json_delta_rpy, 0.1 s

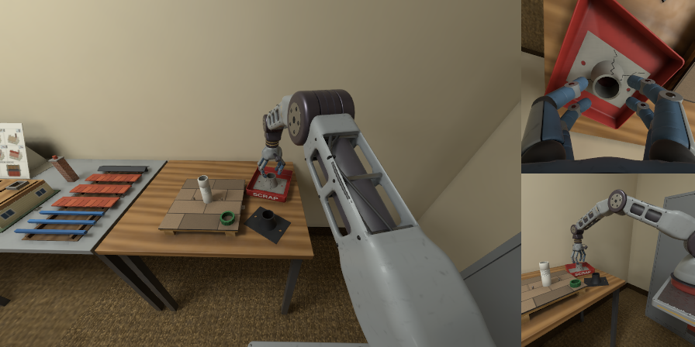R 1000 148 891, 1 0 -100, -31 95 0, 56, tips 18 -36 146, 18 36 147, -18 36 147, -18 -36 147. Base. Camera 294 191 1406, 80 1 -60, 1 -100 0

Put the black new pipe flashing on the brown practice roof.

{"arm": {"position": {"x": -19.9, "y": 1.4, "z": 3.0}, "grip": 0.43}}
